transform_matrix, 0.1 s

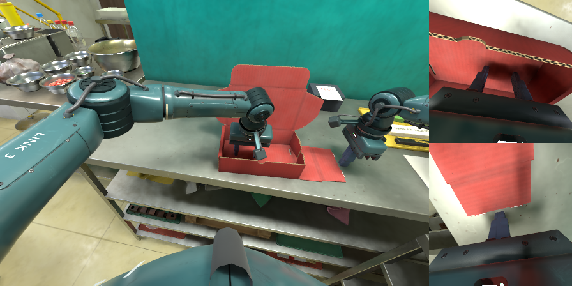R 493 -371 14, 1 0 -100, 100 -7 1, 0. L 512 -71 17, 22 -1 -98, 7 100 0, 50. Base. Head 4 44. Camera 109 6 437, 72 5 -69, 6 -100 0
right matrix: 0.066 0.998 0.006 0.493 0.998 -0.066 0.004 -0.371 0.004 0.006 -1.000 0.014; gripper: 0.000
left matrix: -0.973 0.068 0.219 0.512 0.067 0.998 -0.014 -0.071 -0.219 0.001 -0.976 0.017; gripper: 0.050
base: 0.000 0.000 0.000
head: 0.063 0.763

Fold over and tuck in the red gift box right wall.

right matrix: 0.066 0.998 0.005 0.495 0.998 -0.066 0.004 -0.365 0.004 0.005 -1.000 0.006
left matrix: -0.974 0.068 0.217 0.513 0.067 0.998 -0.010 -0.070 -0.217 0.005 -0.976 0.005
